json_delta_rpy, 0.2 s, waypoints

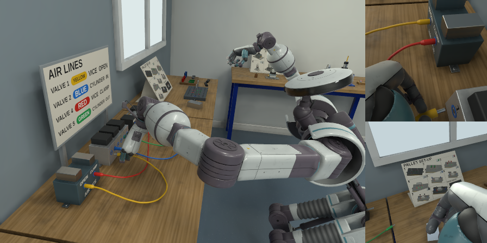R 554 -473 332, 32 52 -79, 86 -52 1, 8, tips 24 38 133, 26 78 135, 9 55 93. L 918 278 48, 51 -27 -82, 22 -88 42, 0, tips 26 -48 133, 27 -75 136, 9 -56 78. Base. Camera 423 1130 657, 24 -88 -41, -96 -28 5

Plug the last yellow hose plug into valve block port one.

{"right": {"thumb": {"thumb_x": 0.0, "thumb_y": -0.2, "thumb_z": 0.0}, "index": {"index_x": -0.3, "index_y": -0.1, "index_z": -0.1}, "middle": {"middle_x": -0.7, "middle_y": 0.2, "middle_z": 0.1}}, "left": {"position": {"x": 1.9, "y": 0.5, "z": 1.0}, "rotation": {"roll": 0.0, "pitch": 0.0, "yaw": -2.0}, "thumb": {"thumb_x": 2.5, "thumb_y": -9.5, "thumb_z": -5.3}, "index": {"index_x": 1.4, "index_y": 8.8, "index_z": -4.6}, "middle": {"middle_x": 0.0, "middle_y": 0.0, "middle_z": 0.3}}}
